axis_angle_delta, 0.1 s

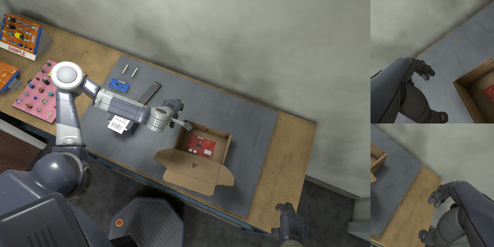R 483 -289 1133, 12 6 -99, 90 42 14, 52, tips 15 13 125, 24 80 125, 7 80 125, -10 41 66, -22 39 60. L 504 244 1014, 0 0 -100, -88 -48 0, 74, tips 15 -3 124, 24 -92 126, 7 -91 125, -10 -40 66, -22 -39 60. Base. Camera 260 -92 1949, 25 28 -93, 75 -66 0

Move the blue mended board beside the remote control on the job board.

right position: 0.0 0.0 0.0; rotation: -0.99 -0.10 -0.06 0.1; gripper: 5.2; thumb: 0.0 0.0 0.0; index: 0.0 0.0 0.0; middle: 0.0 0.0 0.0; ring: 0.0 0.0 0.0; little: 0.0 0.0 0.0
left position: -1.0 4.9 0.1; rotation: -0.15 0.11 -0.98 0.5; gripper: 7.1; thumb: 0.0 0.0 0.0; index: 0.0 0.1 0.0; middle: 0.0 0.0 0.0; ring: 0.0 0.1 0.0; little: 0.1 0.0 0.0
base: 0.0 0.0 0.0
